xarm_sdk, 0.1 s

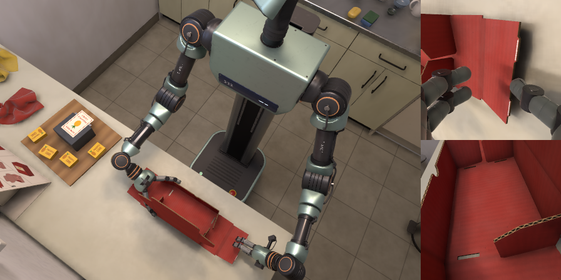R 504 -91 53, 1 88 -47, 99 -8 -13, 126, tips 0 -82 140, 12 77 144, -12 79 143. L 502 263 58, -1 -64 -77, 0 77 -64, 40, tips 0 29 146, 12 -28 147, -12 -28 146. Base. Camera 715 147 1244, -40 -17 -90, -53 84 8
right.set_servo_cartesian([504.1, -91.5, 52.5, -164.8, -60.9, 72.1])
right.set_gripper_position(850)
right.move_thumb(0.0, -82.4, 140.3)
right.move_index(11.5, 77.2, 144.0)
right.move_middle(-11.5, 79.2, 143.4)
left.set_servo_cartesian([502.4, 263.0, 57.9, -140.1, -0.3, 179.5])
left.set_gripper_position(267)
left.move_thumb(0.0, 28.8, 145.6)
left.move_index(11.5, -28.2, 146.8)
left.move_middle(-11.5, -27.8, 146.4)
base.move(0.0, 0.0, 0.0)

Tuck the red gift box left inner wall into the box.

right.set_servo_cartesian([503.9, -90.4, 49.3, -164.8, -61.0, 72.0])
right.move_thumb(0.0, -73.4, 144.8)
right.move_index(11.5, 71.7, 146.0)
right.move_middle(-11.5, 64.7, 148.4)
left.set_servo_cartesian([501.4, 262.4, 58.9, -140.1, -0.3, 179.5])
left.move_thumb(0.0, 28.4, 145.6)
left.move_index(11.5, -28.4, 147.0)
left.move_middle(-11.5, -28.5, 146.6)
